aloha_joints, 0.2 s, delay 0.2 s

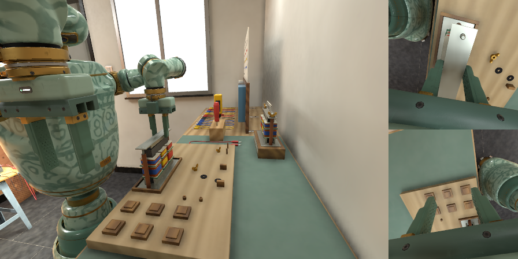R joints 137 71 -112 112 148 -122 -8, 421 -366 236, 0 0 -100, -100 -1 0, 57. L joints 109 15 -93 107 132 -104 35, 401 1 158, 0 -1 -100, 100 0 0, 32. Torso joints 295. Base. Camera 665 -562 348, -24 93 -29, 97 23 -7
[1.905, 0.254, -1.618, 1.866, 2.307, -1.823, 0.611, 0.29, 2.391, 1.234, -1.958, 1.954, 2.587, -2.122, -0.147, 0.52, 0.295, 0.000, 0.000, 0.000]

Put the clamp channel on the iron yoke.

[1.884, 0.256, -1.625, 1.872, 2.277, -1.810, 0.609, 0.21, 2.391, 1.235, -1.958, 1.954, 2.587, -2.122, -0.147, 0.52, 0.295, 0.000, 0.000, 0.000]
